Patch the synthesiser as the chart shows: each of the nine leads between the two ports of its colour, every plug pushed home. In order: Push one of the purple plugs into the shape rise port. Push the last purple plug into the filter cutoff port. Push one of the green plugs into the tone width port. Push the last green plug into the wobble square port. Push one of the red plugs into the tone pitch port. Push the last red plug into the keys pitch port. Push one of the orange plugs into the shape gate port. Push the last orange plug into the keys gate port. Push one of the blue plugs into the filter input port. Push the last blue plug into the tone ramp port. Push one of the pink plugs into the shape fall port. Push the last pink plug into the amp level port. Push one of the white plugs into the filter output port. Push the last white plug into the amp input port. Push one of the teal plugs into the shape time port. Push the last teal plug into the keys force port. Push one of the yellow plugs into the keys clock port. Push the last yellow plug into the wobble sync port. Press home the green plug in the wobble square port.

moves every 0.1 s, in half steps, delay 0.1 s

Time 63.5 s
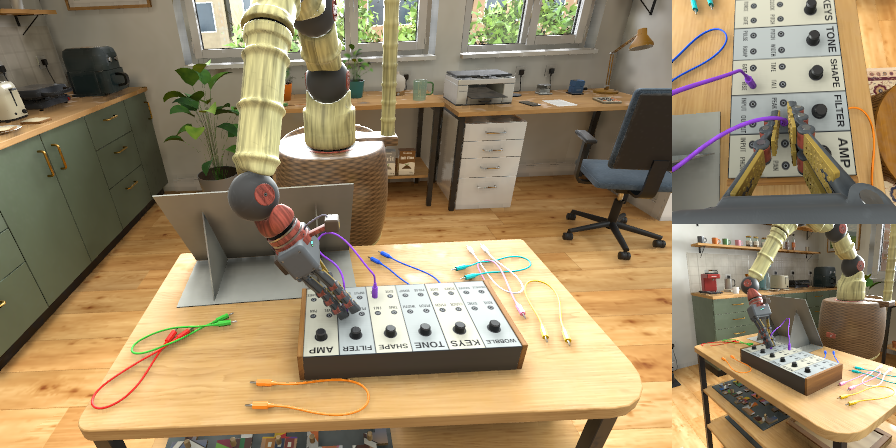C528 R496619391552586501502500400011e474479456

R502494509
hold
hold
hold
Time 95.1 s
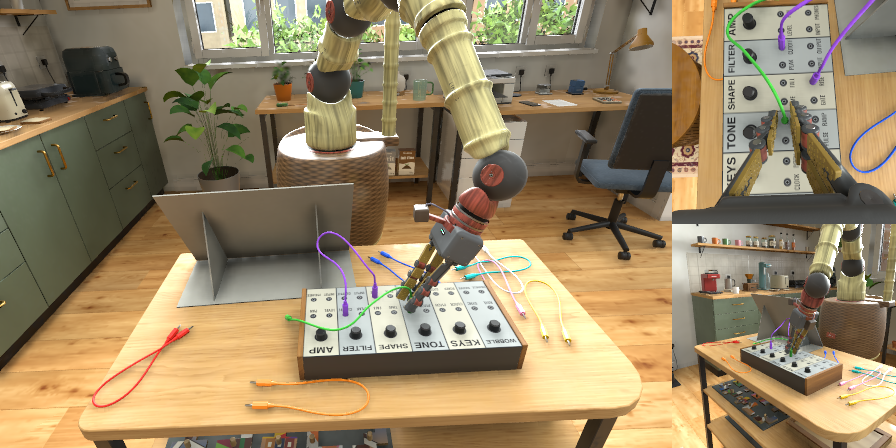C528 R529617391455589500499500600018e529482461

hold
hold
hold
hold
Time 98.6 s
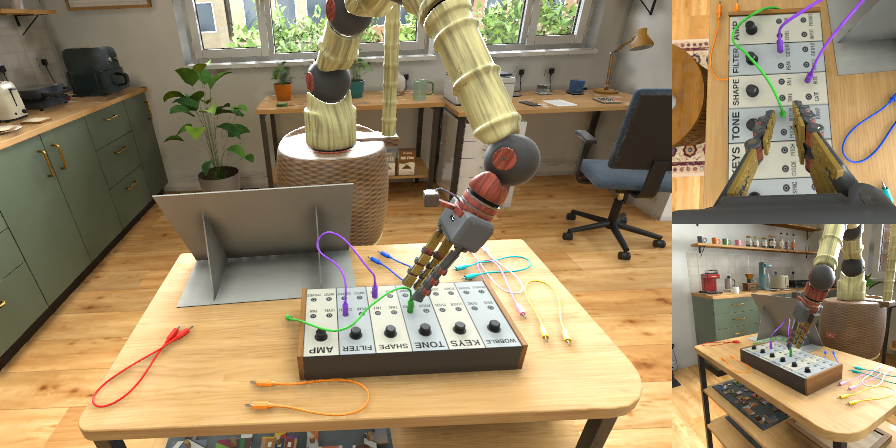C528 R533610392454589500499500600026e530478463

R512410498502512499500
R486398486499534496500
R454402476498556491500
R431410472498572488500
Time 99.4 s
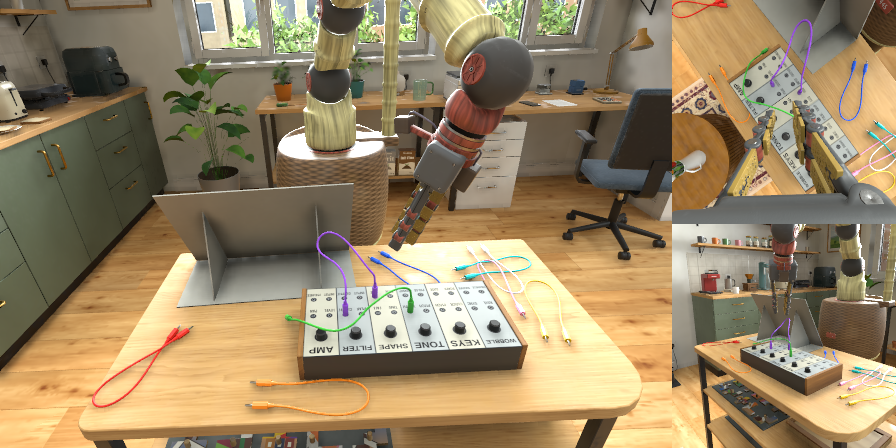C528 R520576384470593522560500580026e514468462

R411468491489590493500
R414480494488588495500
R414486497487588498500
R415496499487588500500
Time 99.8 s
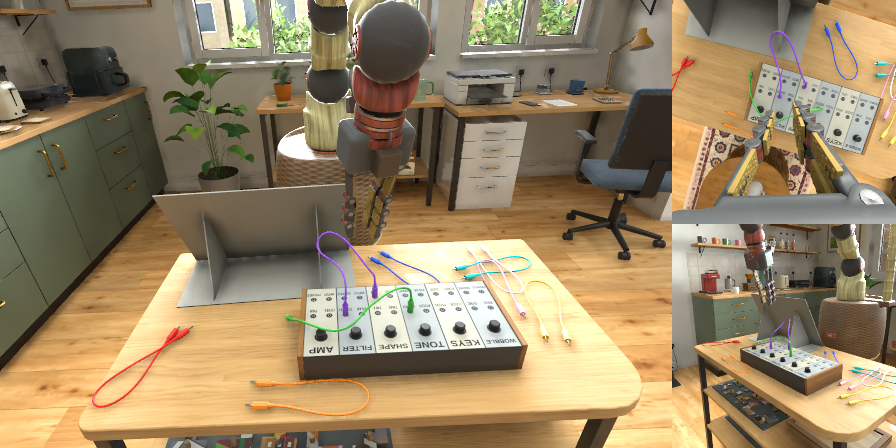C528 R502569381493596527596500527026e499465461

R415500501487588503500
R417512507488588505500
R417522513487588506500
R416538518488588508500
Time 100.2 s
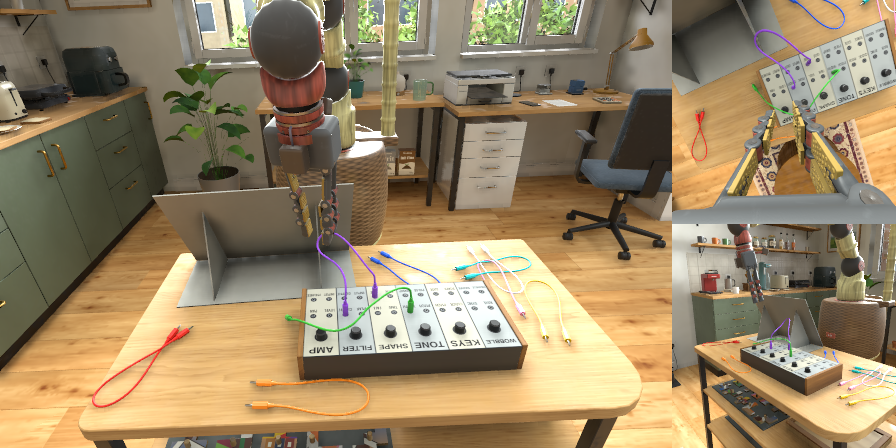C528 R484570381507598518593500463026e486461466

R418550527491586511500
R422564535492582512500
R429574539493576511500
R435582544496566511500
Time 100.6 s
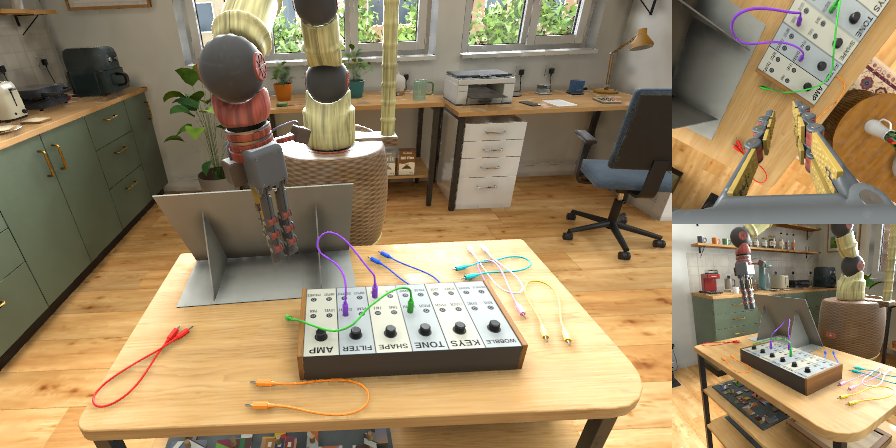C528 R467581386509599506553500415026e478458471

R442586546496558511500
R449586545498552510500
R455578543499548508500
R465560532499536508500
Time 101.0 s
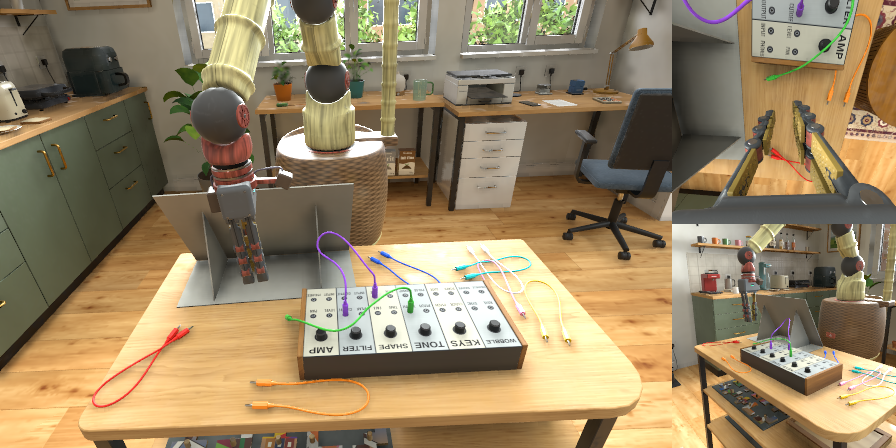C528 R454599394504600500510500401026e472462472

R478540524500524506500
R490518513500512503500
hold
hold
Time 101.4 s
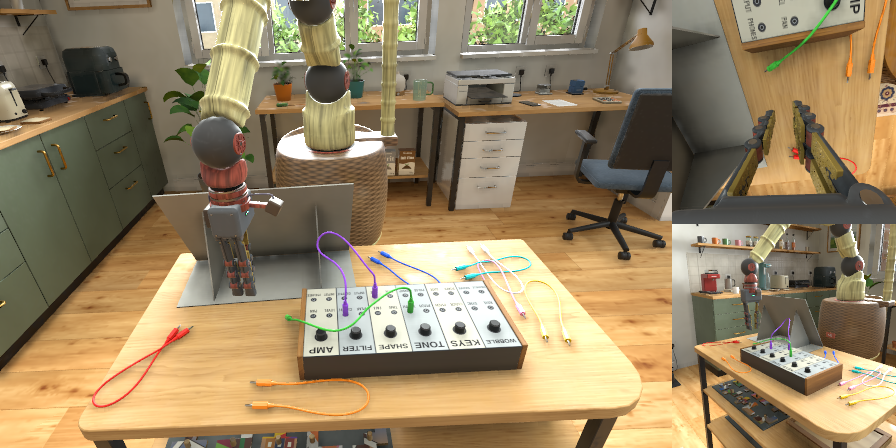C528 R448609399501600500490500401026e469465470

hold
hold
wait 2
R504498502
hold
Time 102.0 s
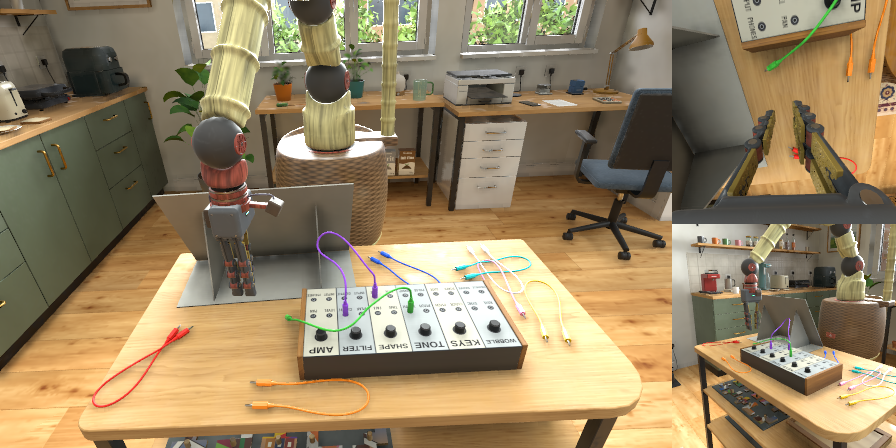C528 R448609399500600500490500401026e469465470

hold
hold
R504498505502510499494
R508500506503522495500
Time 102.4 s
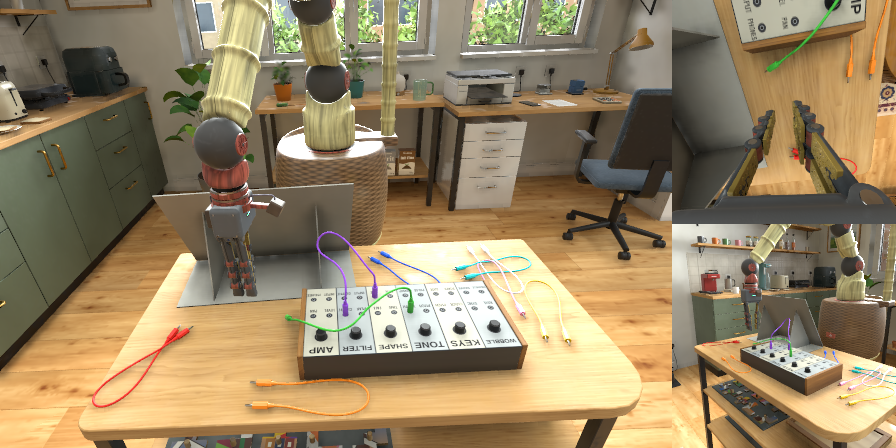C528 R449609399500600500490500400026e470465470

R513502510505538488500
R516504513504552483500
R519506516504562481500
R521508519502568477500
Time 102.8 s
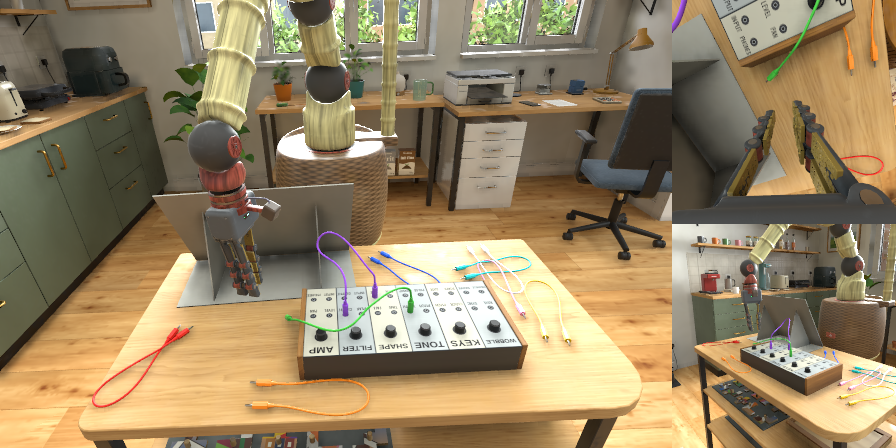C528 R451610401508600502465505406026e468466470

R522508520499572474500
R524510522495570475500
R524518519492566478500
R524526516492556481500
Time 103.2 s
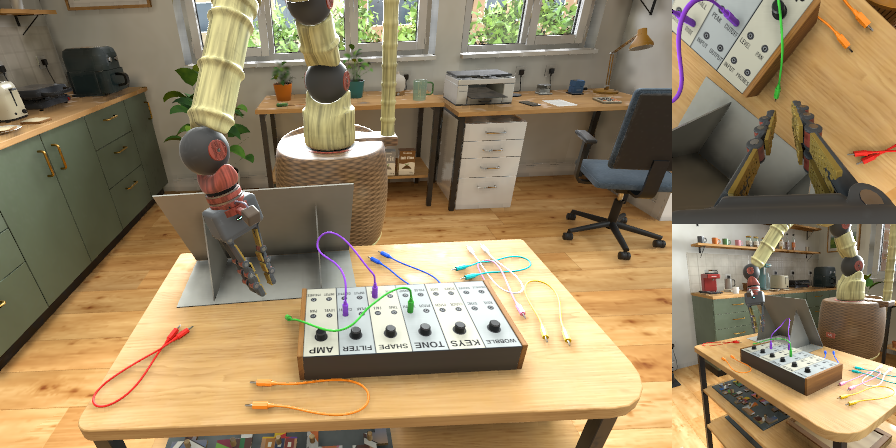C528 R455613404524597494426515435020e463466472

R521530509495536488500
R514528501
R509516498499504498500
hold
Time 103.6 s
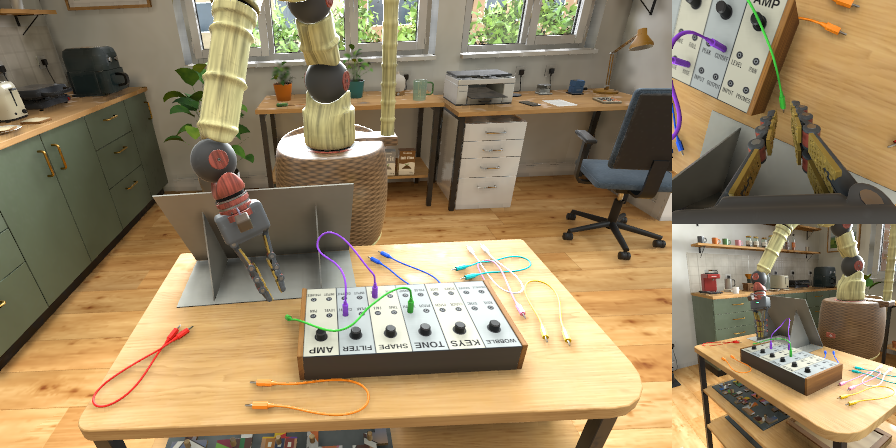C528 R459619406530594483412520457020e462468473

hold
hold
hold
hold
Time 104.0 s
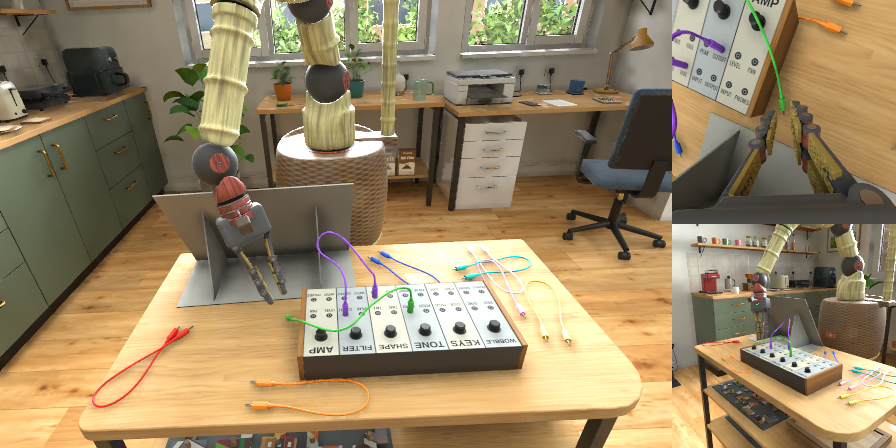C528 R459620406530594482412520457020e462469473

R506506498497494500500
R512516492494486500500
R521530488492480496500
R526540484490476495500
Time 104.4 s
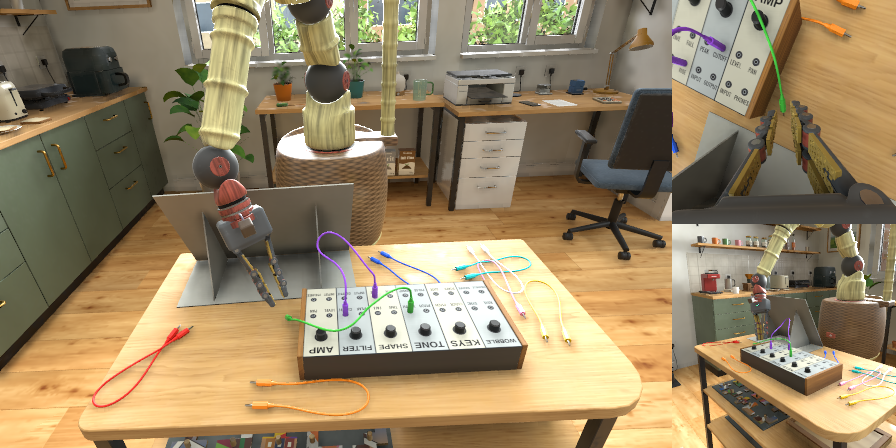C528 R460622405531593482414520453020e462470472

R524544485492482496500
R521538488495488497500
R516530494
R512522498
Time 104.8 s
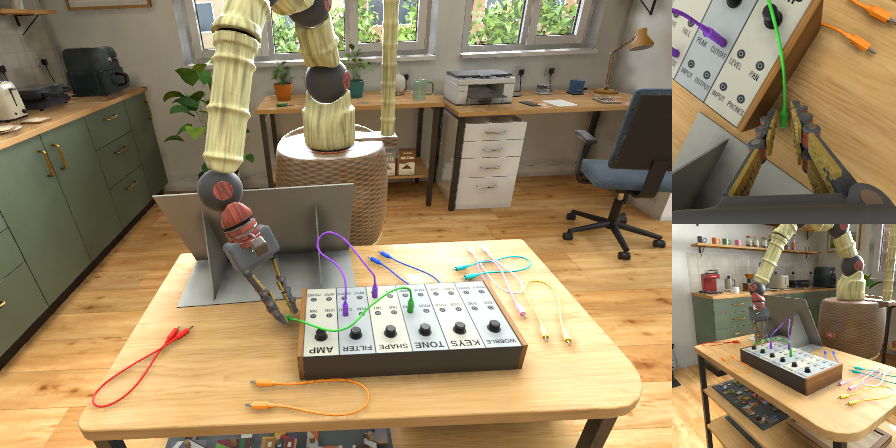C528 R465631401536591482422520441020e461479467

R507510499
R504502502
hold
hold
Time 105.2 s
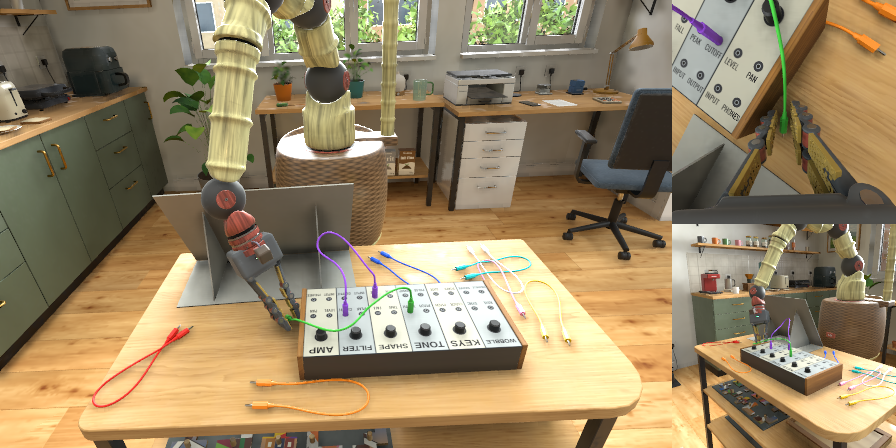C528 R466634401537591482422519440020e461482465

R504502502500500500487
hold
R504500502499500498500
hold
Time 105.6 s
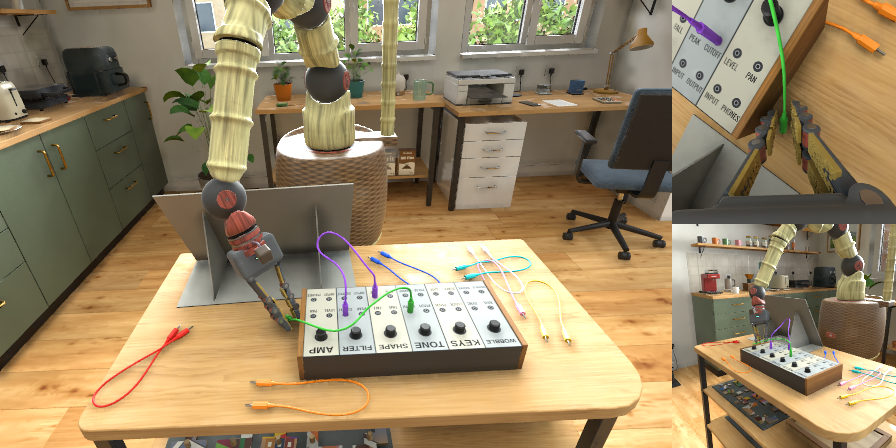C528 R466634400536592482422519440019e461481465

R503500503
hold
hold
hold
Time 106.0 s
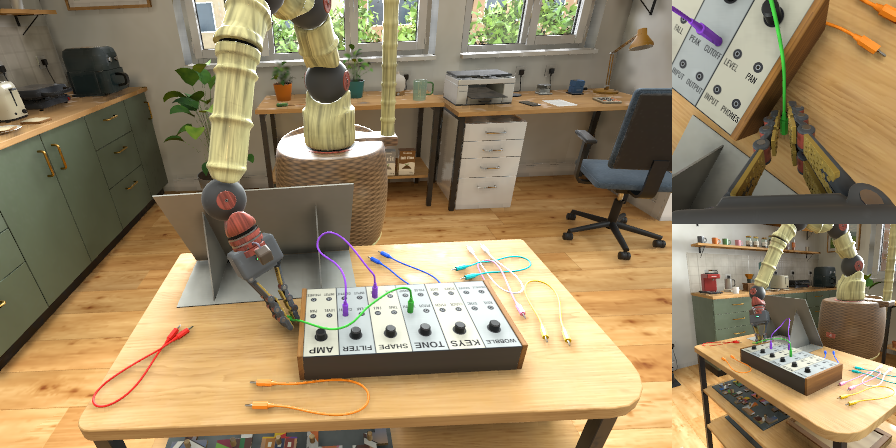C528 R466634400537591482422519440010e461482465

R501498504500500500504
hold
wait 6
R501480502
R501460502
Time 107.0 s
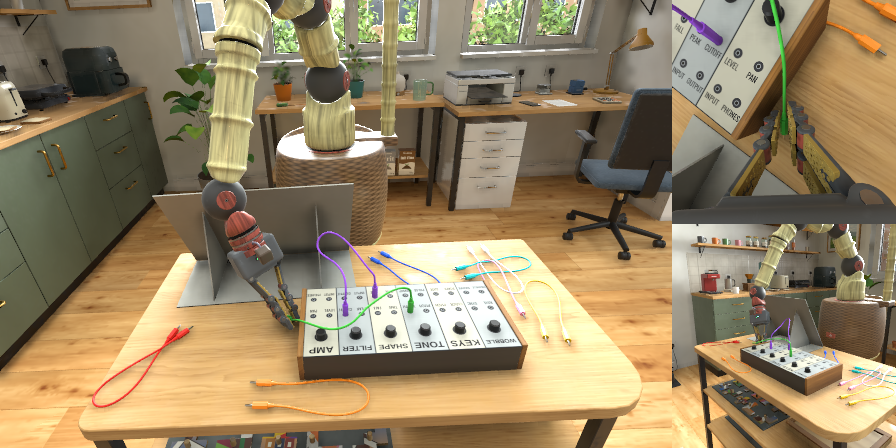C528 R466634401537591482422519440010e461482465

R500432500
R503416503
R503404500
R504402502502496499500
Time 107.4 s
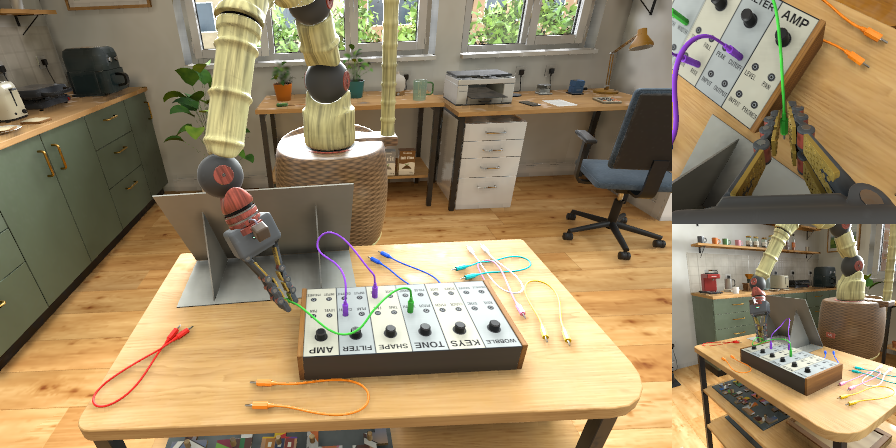C528 R466620401536591481422519440010e463473470

R508396501500492500500
R511392501500490500500
R518388503499484498500
R524386503497478497500
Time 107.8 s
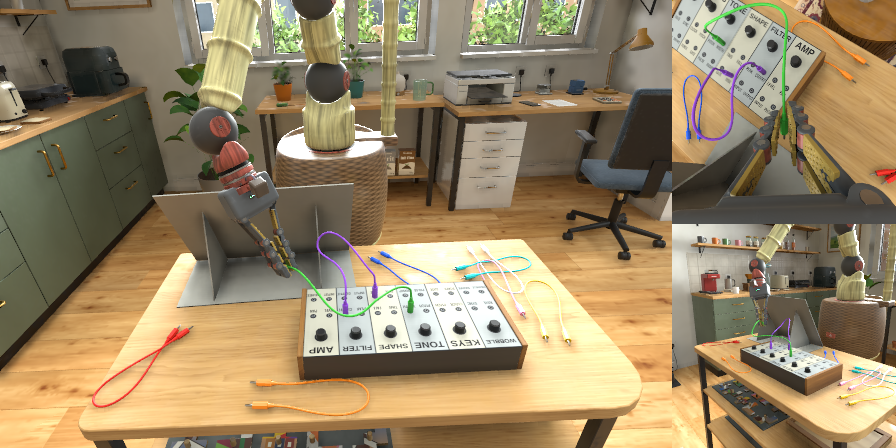C528 R468599401537591482425518436010e467460479

R539388506496464495500
R553398510495450494500
R568426513494432492500
R579456517492418491500
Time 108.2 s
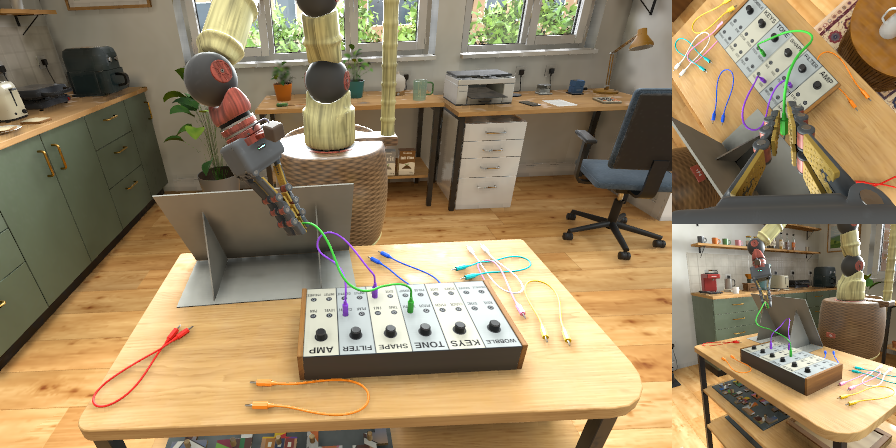C528 R477577403543590490447517417010e472450487

R584478518492412488500
R581490521494412484500
R578496521496412483500
R572500520497410484500
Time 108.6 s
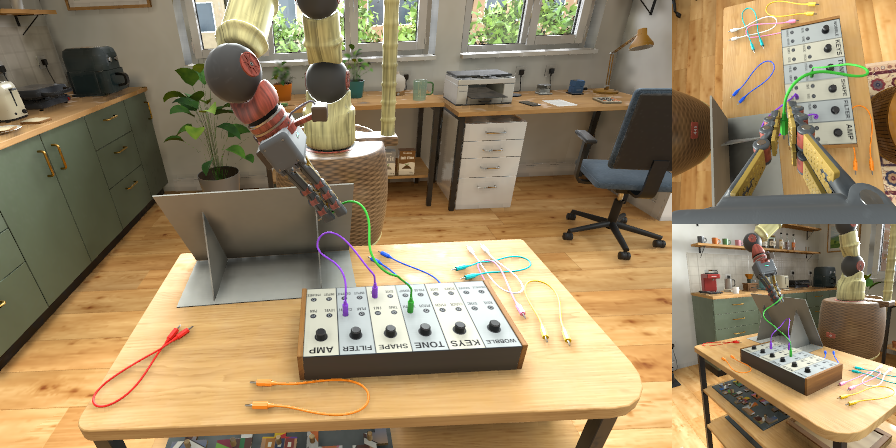C528 R494574406548586516507514401010e477453481

R569506520500412484500
R565512518503412485500
R563516515506412485500
R562518511507414486500
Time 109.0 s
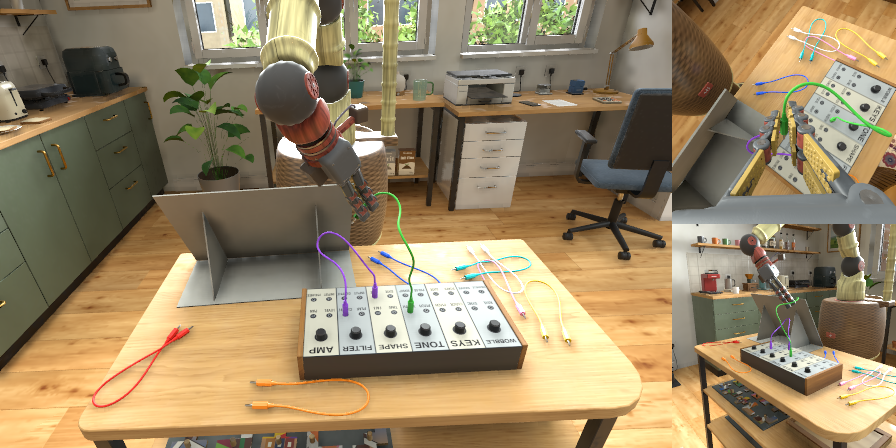C528 R508576410537581545567510426010e486461469

R560520509509414489500
R558518506511414491500
R559520502512414492500
R560520499513414494500
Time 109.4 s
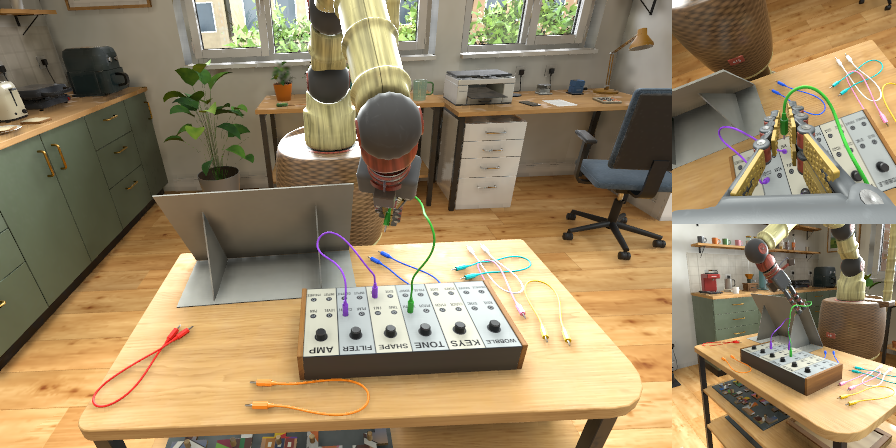C528 R521580411507575565598508481010e501473457

R558520498515414496500
R560520497514414498500
R561520495513414502500
R564520493511412504500
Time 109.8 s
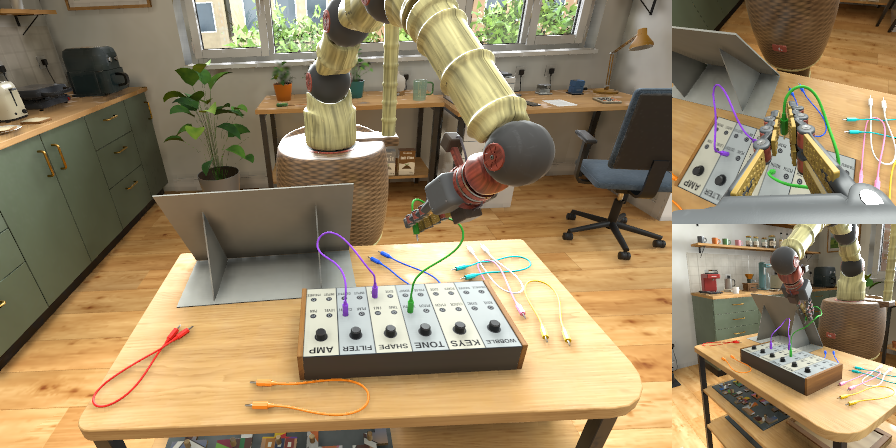C528 R534585410466568565590504543010e523486452

R566520491512412505500
R568520490511412507500
R570522490508414509500
R568526490505416509500
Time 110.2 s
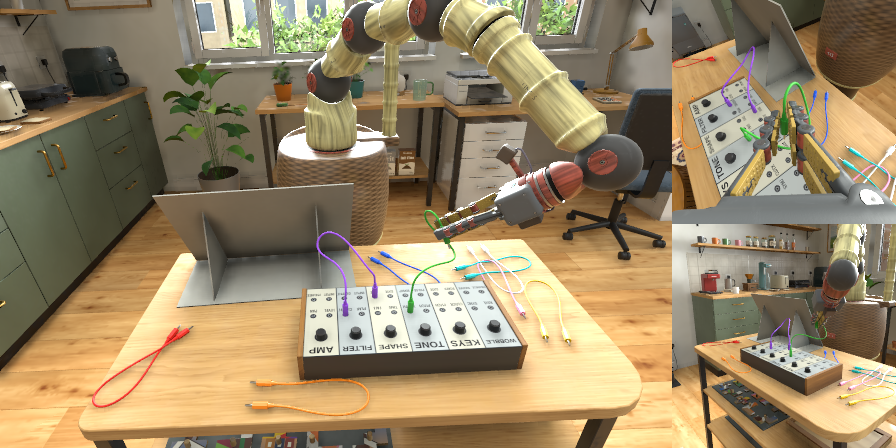C528 R549590407430561537547501588010e545495458

R552544493504428507500
R533562496502444506500
R510570497501468504500
R494566500498486501500
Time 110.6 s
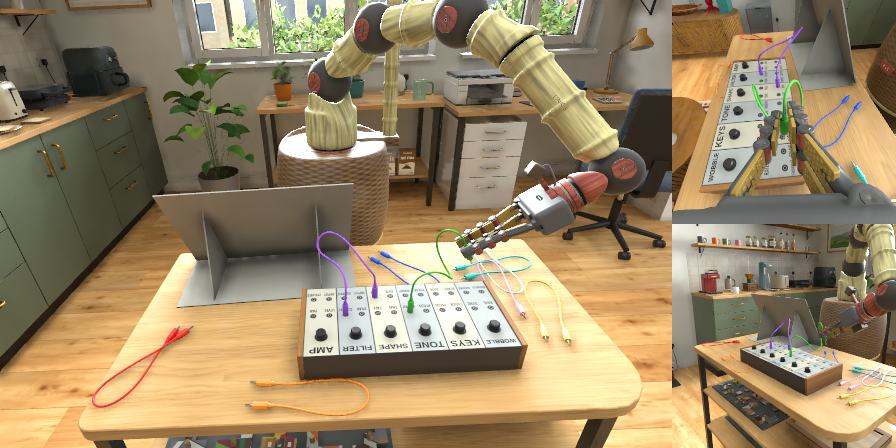C528 R560601406416555502502499600010e559499467

R487554500499496498500
R487540503
R493518504
R497504503
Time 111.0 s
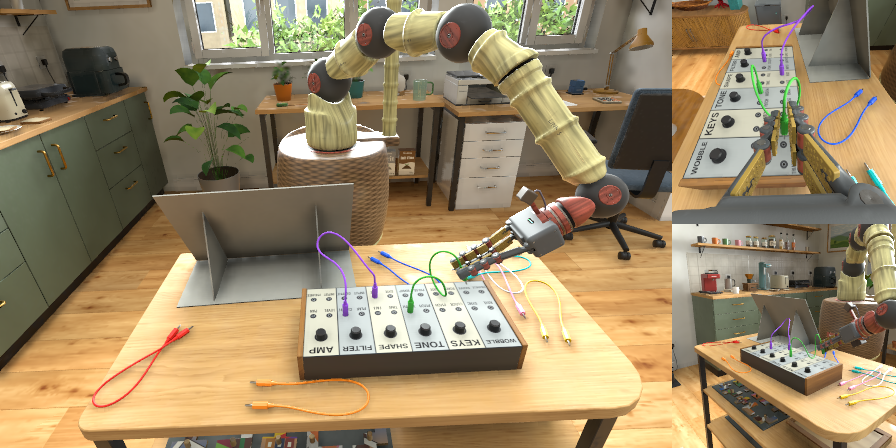C528 R558612405416554499498500600010e561506467

hold
hold
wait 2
R495496504
R493496504
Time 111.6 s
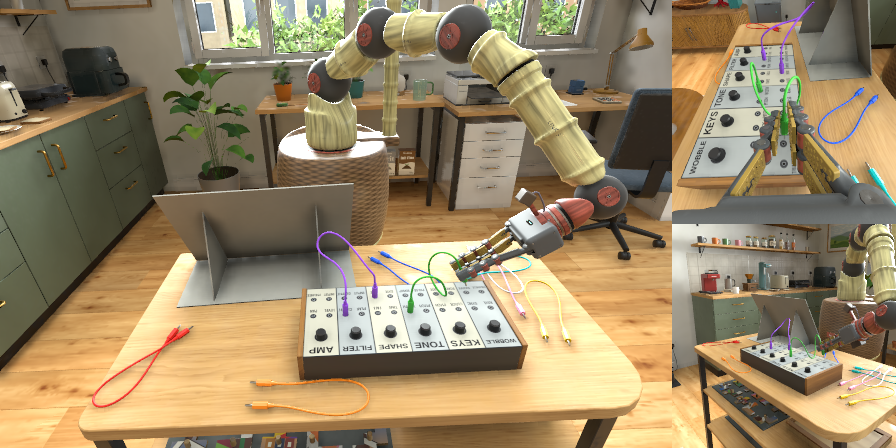C528 R558612405416555499498500600010e561507467

hold
hold
hold
R502502499
R503508497
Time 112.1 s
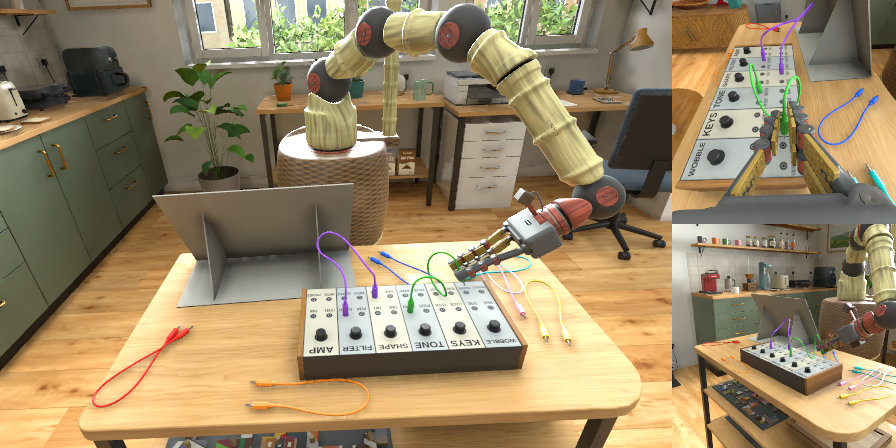C528 R558612406416555499498500600010e561506467

R502512499
R500510500
hold
hold
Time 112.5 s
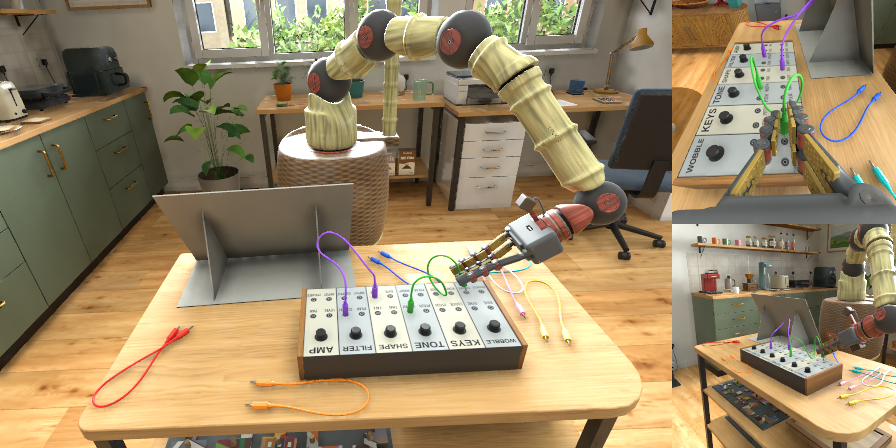C528 R559615405416555499499500600010e562509466

hold
R497498503
R498502501
R498504501
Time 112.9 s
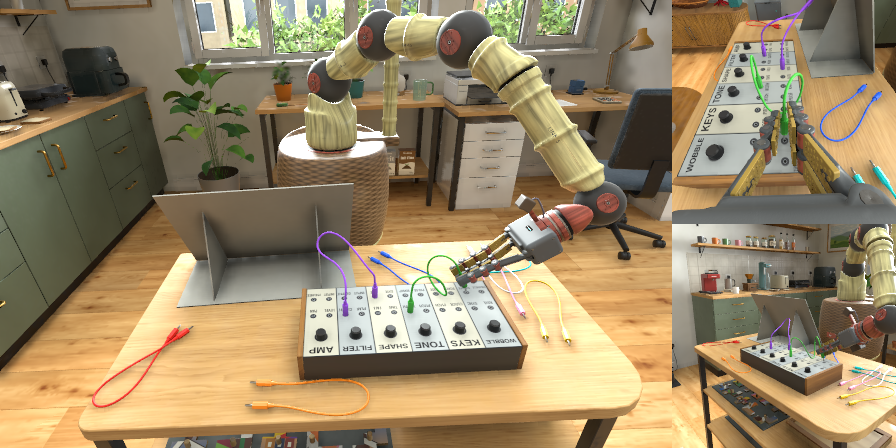C528 R559615405416555499498500600010e562509466

R498506501
R497504503
R497496503
hold
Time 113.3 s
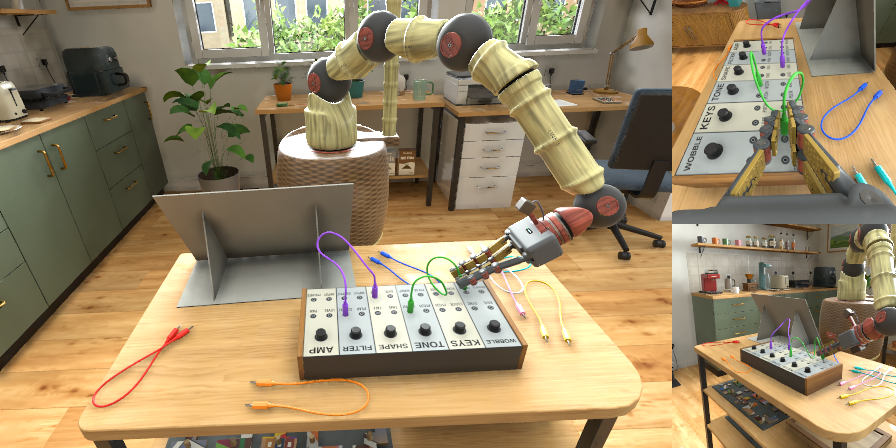C528 R559617405416555499498500600010e562511466

hold
hold
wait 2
R497494503
R497492503
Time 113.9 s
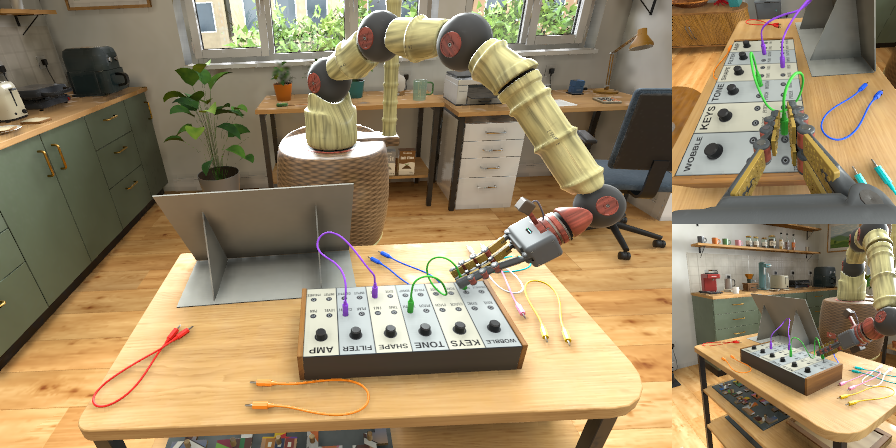C528 R559616405416555499498500600010e562510466

R495494504
R494496502
R496500501
R498502501
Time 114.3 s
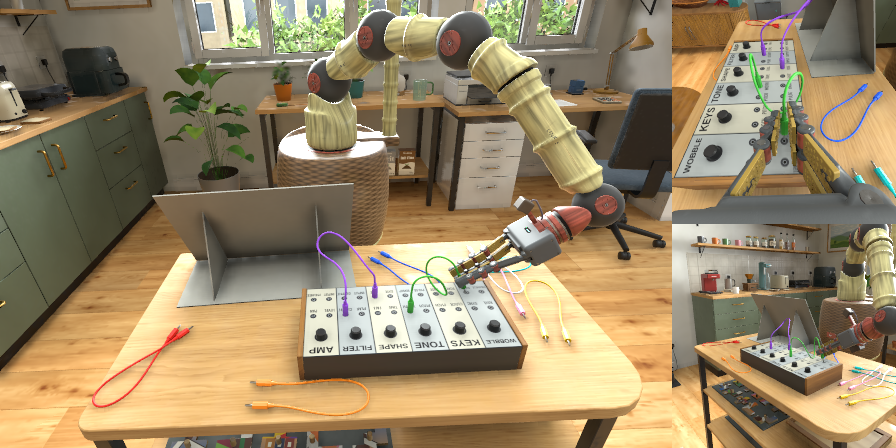C528 R558616405416555499498500600010e562510466

R500502503
R503504503
R504504502499500496500
R505504503499498490500
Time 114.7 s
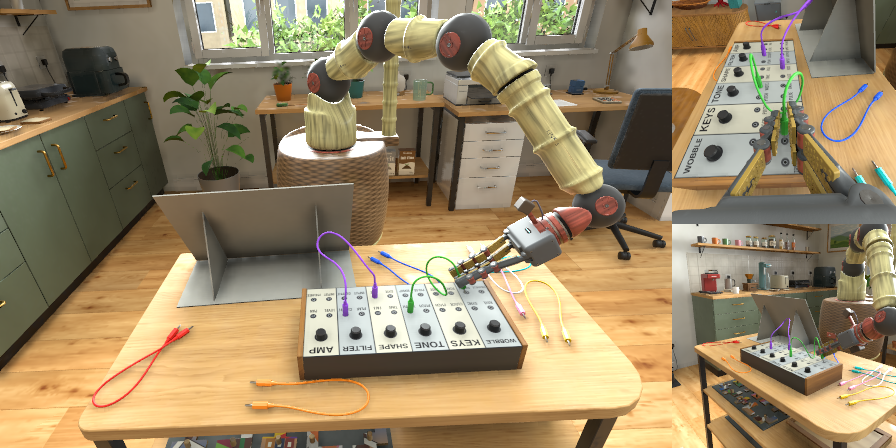C528 R558616405416554499499500600010e562510466

R507506502500498484500
R504500502500500479500
R504500502501500473500
R506500500500500472500
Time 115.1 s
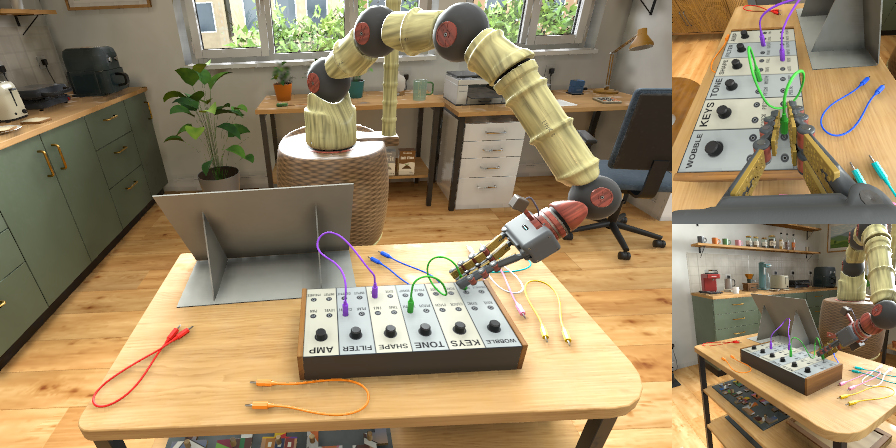C528 R559617405423563498498500600011e560506466

R507500502501500473500
R507500502501500473500
R507502502499500474500
R506502500499500474500
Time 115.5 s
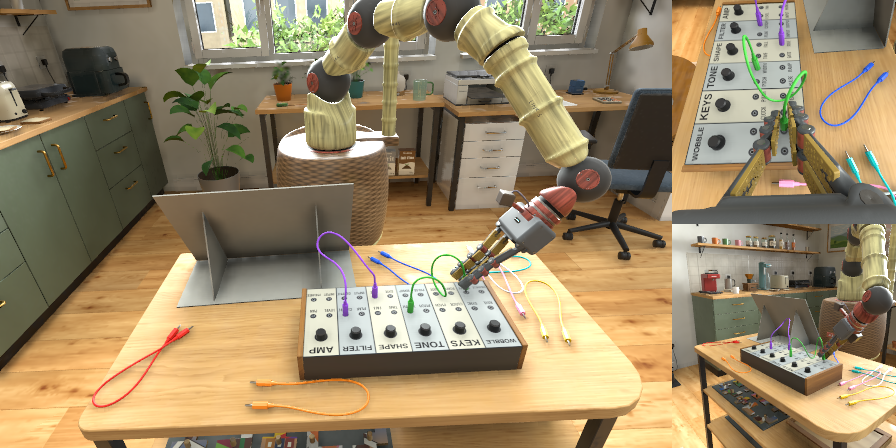C528 R560617405435576499498500600011e555496467

R504500502501500473500
R501500502500500472500
R500496503500500472500
R500494503501502473500
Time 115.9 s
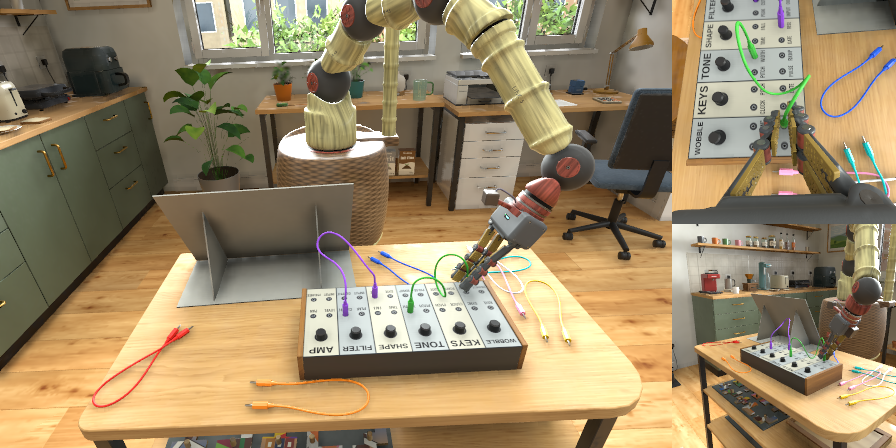C528 R560618405449586499497500600011e549488468

R501494502501502483500
hold
hold
R503494503499498498490
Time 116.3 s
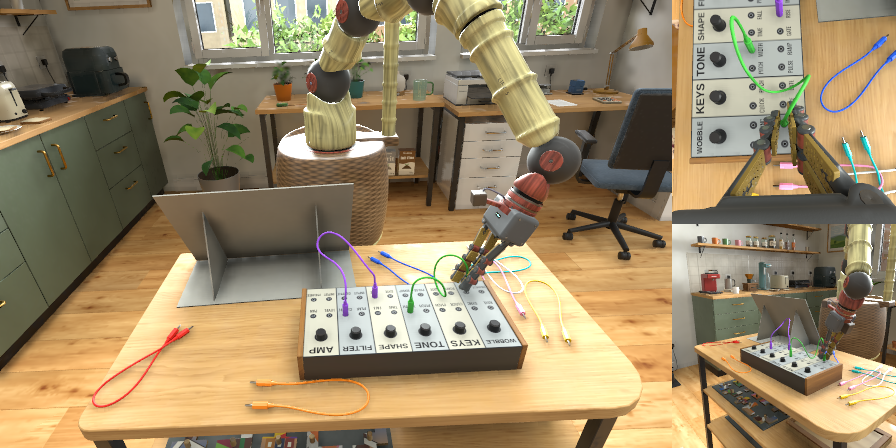C528 R560618405457590500498500600011e545484469

R503500503498498501500
R503506503500500506500
R501512502
R500514503501500502500
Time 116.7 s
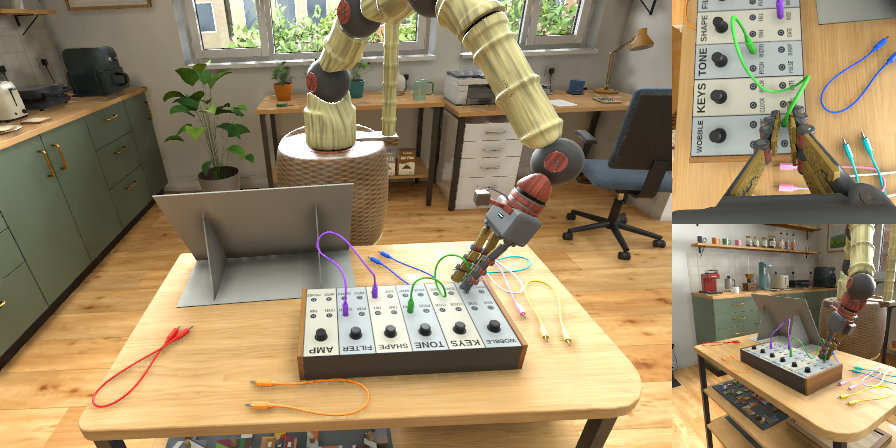C528 R560618405454589499498500600010e546485469

R500512503501500502500
R500512503500500503500
R500514503
R500514503498500501500
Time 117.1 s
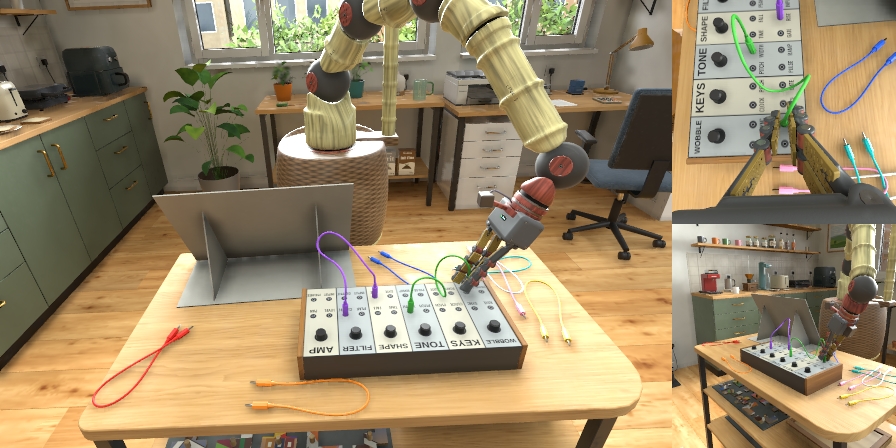C528 R561619405452587499498500600010e547487468

R500512503500500500500
R500510503498500501500
hold
R500510503500500500500
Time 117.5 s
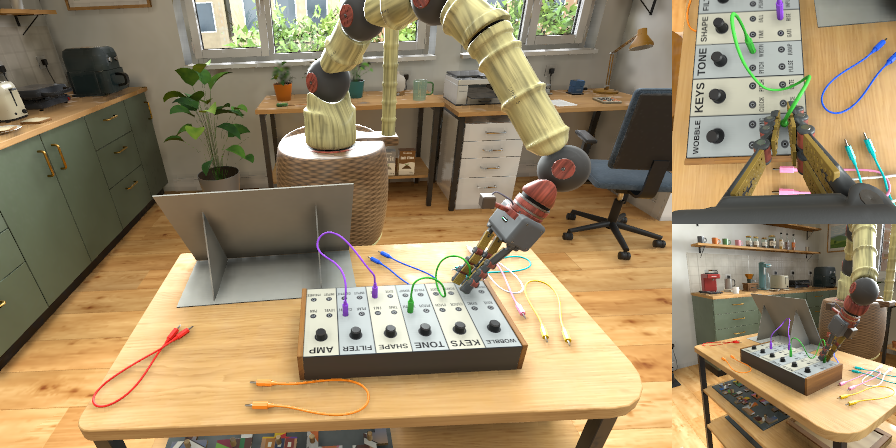C528 R561619405450587499498500600010e548489468

hold
hold
R497504505499500498510
R494496505499500498508
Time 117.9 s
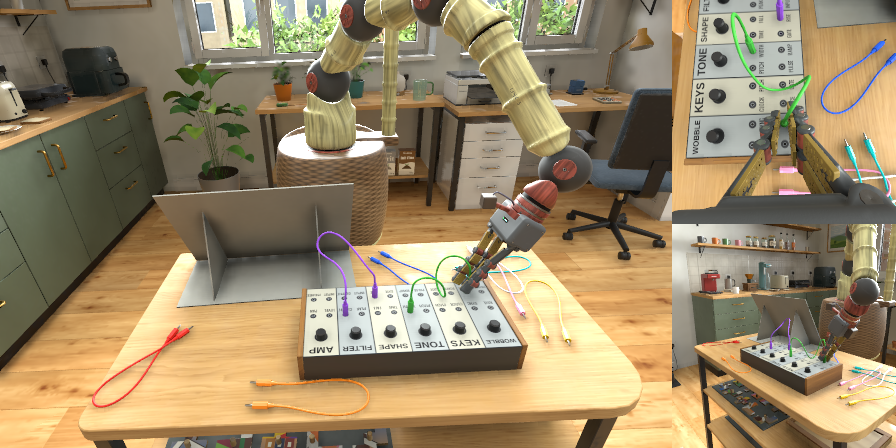C528 R561619405450586499498500600010e549489468

hold
hold
hold
hold
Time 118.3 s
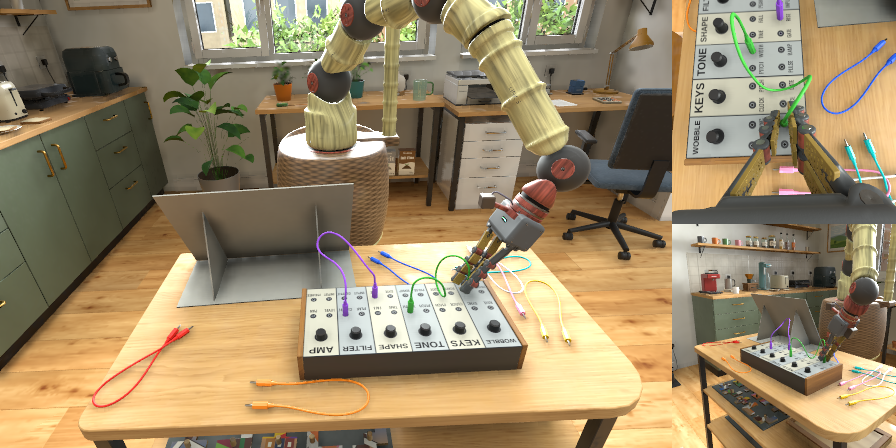C528 R560619405450587499498500600014e548488468

R498496504
hold
hold
hold
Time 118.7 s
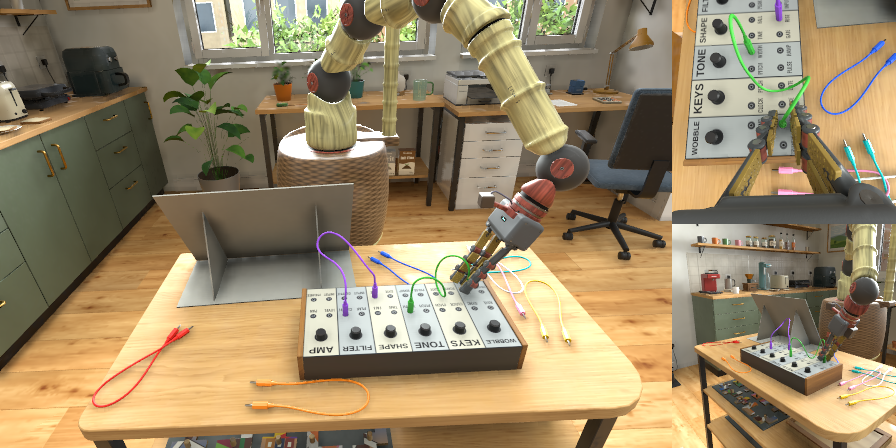C528 R560619405450587499498500600018e548487468

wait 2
R502490499500500494500
R503484497499500490500
R503484497499500490500
R500492500
